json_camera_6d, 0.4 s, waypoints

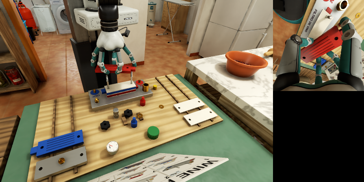R -98 -98 580, -2 79 61, 1 61 -79, 54, tips 0 -36 146, 89 -29 145, 20 28 146, -20 28 146, -88 -29 145. Base. Camera 481, 3 -78 -63
{"arm": {"position": [-0.098, -0.098, 0.580], "rotation": [1.000, 0.011, 0.025, 0.013, 0.609, -0.793], "gripper": 0.054, "thumb": [0.000, -0.036, 0.146], "index": [0.089, -0.029, 0.145], "middle": [0.020, 0.028, 0.146], "ring": [-0.020, 0.028, 0.146], "little": [-0.088, -0.029, 0.145]}, "base": [0.000, 0.000, 0.000]}

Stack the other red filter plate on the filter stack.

{"arm": {"position": [-0.073, -0.101, 0.609], "rotation": [0.923, -0.219, 0.315, 0.383, 0.568, -0.728], "gripper": 0.039, "thumb": [0.000, -0.013, 0.137], "index": [0.089, -0.029, 0.145], "middle": [0.016, 0.011, 0.139], "ring": [-0.016, 0.009, 0.139], "little": [-0.089, -0.029, 0.145]}, "base": [0.000, 0.000, 0.000]}
